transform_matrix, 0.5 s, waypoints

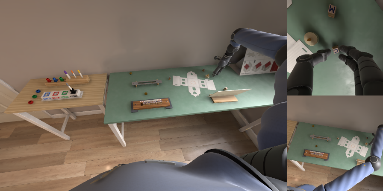R 837 -822 828, 3 -2 -100, 54 -84 3, 24, tips 0 -24 177, 15 23 178, -15 22 178. Base. Camera 132 -20 1502, 62 -8 -78, -14 -99 -1
matrix: 0.839 0.543 0.027 0.837 0.544 -0.839 -0.023 -0.822 0.010 0.034 -0.999 0.828; gripper: 0.024; thumb: 0.000 -0.024 0.177; index: 0.015 0.023 0.178; middle: -0.015 0.022 0.178
base: 0.000 0.000 0.000

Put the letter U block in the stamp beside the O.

matrix: 0.839 0.543 0.028 0.837 0.544 -0.839 -0.024 -0.822 0.010 0.035 -0.999 0.828; gripper: 0.013; thumb: 0.000 -0.018 0.177; index: 0.015 0.018 0.178; middle: -0.015 0.017 0.178
